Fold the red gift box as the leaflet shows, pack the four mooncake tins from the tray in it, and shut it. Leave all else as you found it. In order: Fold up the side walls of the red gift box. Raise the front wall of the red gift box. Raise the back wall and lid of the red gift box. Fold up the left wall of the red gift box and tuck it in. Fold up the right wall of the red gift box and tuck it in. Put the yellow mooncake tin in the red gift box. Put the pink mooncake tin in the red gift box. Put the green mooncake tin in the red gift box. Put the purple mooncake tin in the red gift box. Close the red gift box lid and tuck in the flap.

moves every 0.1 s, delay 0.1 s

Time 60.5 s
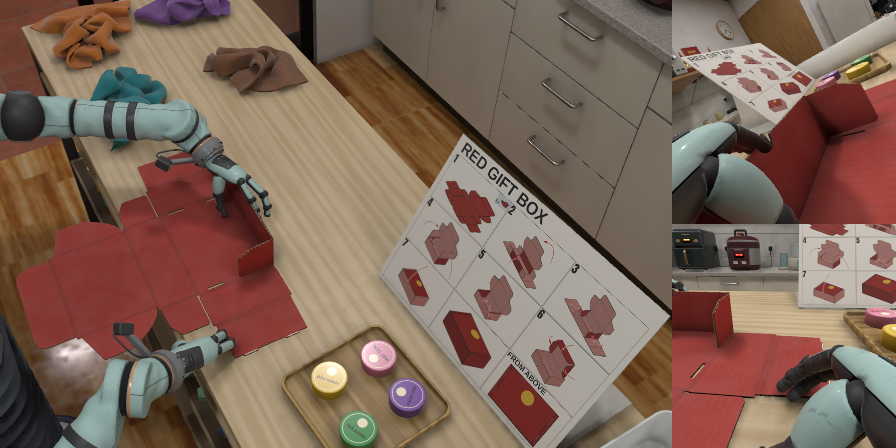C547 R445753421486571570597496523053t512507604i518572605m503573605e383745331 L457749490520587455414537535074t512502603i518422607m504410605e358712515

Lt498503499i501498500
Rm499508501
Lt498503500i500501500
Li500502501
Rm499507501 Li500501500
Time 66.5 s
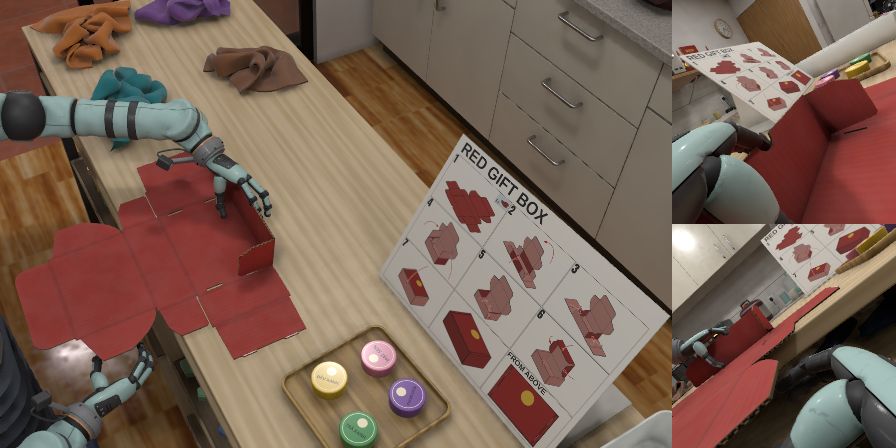C547 R409764425488506599599500512052t512507604i518572605m504572605e333748338 L457749490519587455414537535075t516502604i518418606m504410605e358711514

R495498508e502501499
R500499500500500500500e502500498 Lt496503499
Re501500499
Lt495503499
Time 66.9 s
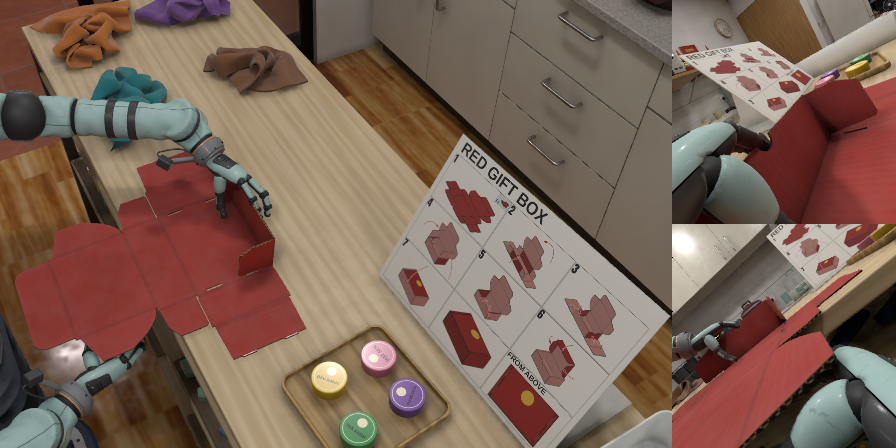C547 R405763432489505599599501511052t512507604i518572605m504572605e334749339 L457749490519587455414537535075t516502604i518418606m504410605e358711515

Lt495503500
hold
Lt495503500
R499499499 Lt494503500
hold
R500499500 Li500502500
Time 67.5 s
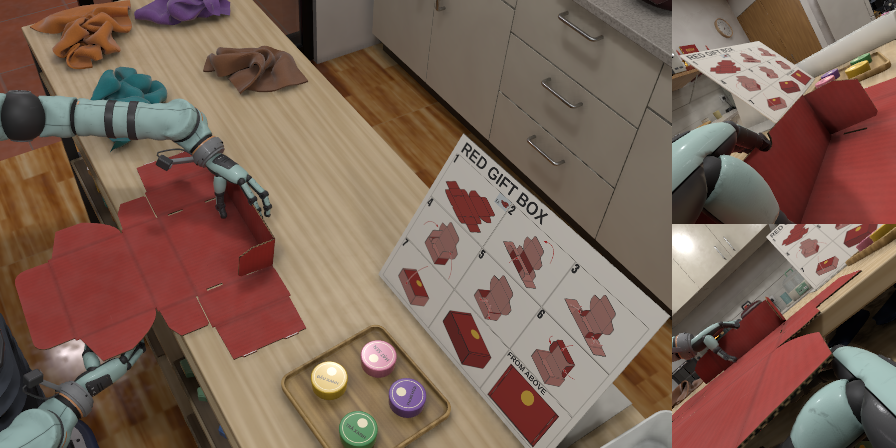C547 R405763432489505599599501511052t512507604i518572605m504572605e334748339 L457749490519587455414537535075t515502604i517418606m504410605e358711515

Lt494503499
hold
Lt493503498
L499510498t493503499
hold
Li501502501
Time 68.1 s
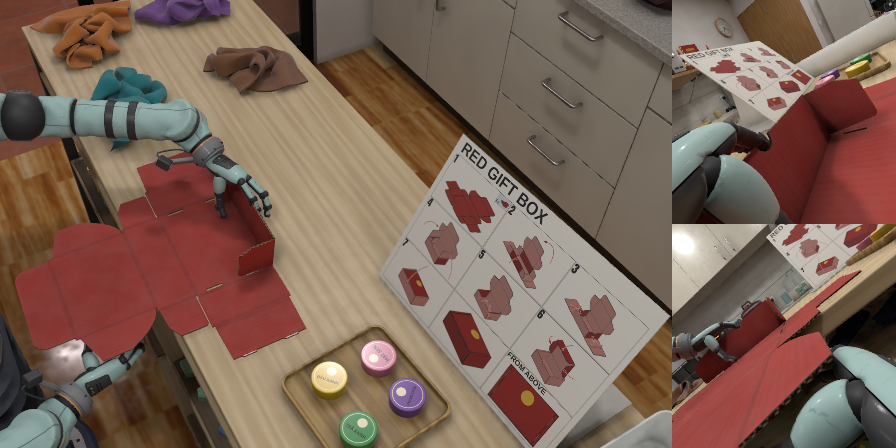C547 R405763432489505599599501511052t512507604i518572605m504572605e334748339 L457749490519587455414536535075t515502603i517419606m504410605e358711515

Lt492503499
Li501503501
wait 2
Lt491502500
Li501502500
hold
Lt491502499
Li500502501
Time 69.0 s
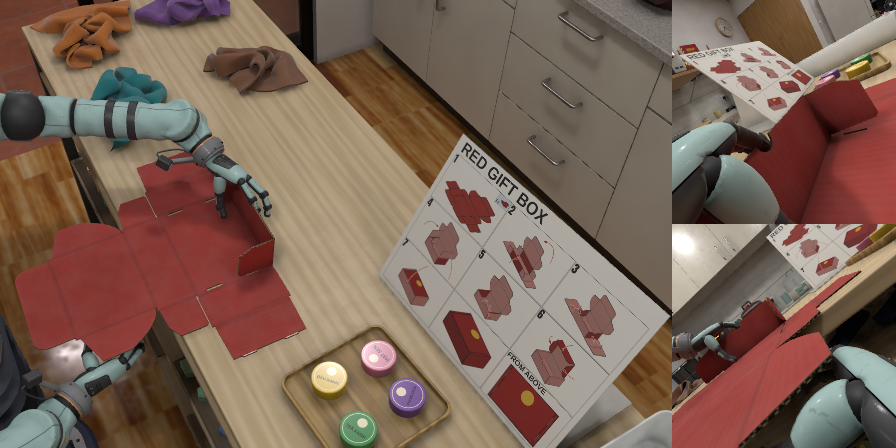C547 R405763432489505599599501511052t512507604i518572605m504572605e334748339 L457749490519587455414536535074t515502604i518421606m504410605e358711514

hold
R501494501499500500500
R500484503498501500500e518497480 Lt490502499i501501500
R499474504e518497481
R499470505500501500500e497499501 Li501500500
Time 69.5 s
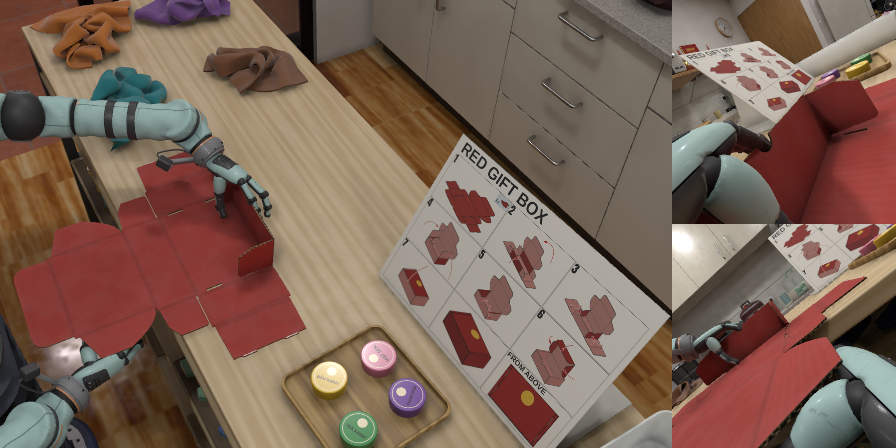C547 R405759433490507599599501510052t512507604i518572605m504572605e337748334 L457749490519587455414536535075t514503603i517420606m504410605e358711514

R501466508499503499500t500499500i500501500m500501500e466503535
R505457514496506499500i500501500e455504561 L498510499
R508462513495507500500e474503549 Li501500500
R507480506496505500500e505504507
